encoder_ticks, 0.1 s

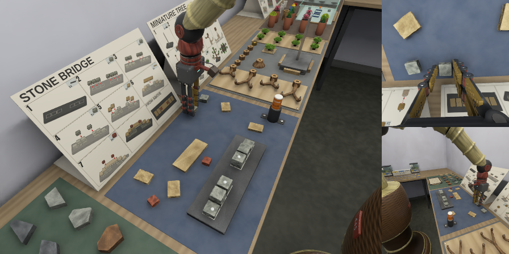R joints 14 48 26 60 0 45 -14, 736 -178 26, 1 0 -100, 1 100 0, 37. Torso joints 265. Base. Camera 397 365 545, 39 -60 -70, -86 -51 -4
2210,2592,2348,2728,2049,2560,1890,37,265,0,0,2048

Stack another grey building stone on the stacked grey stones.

2210,2592,2348,2728,2049,2560,1890,23,265,0,0,2048
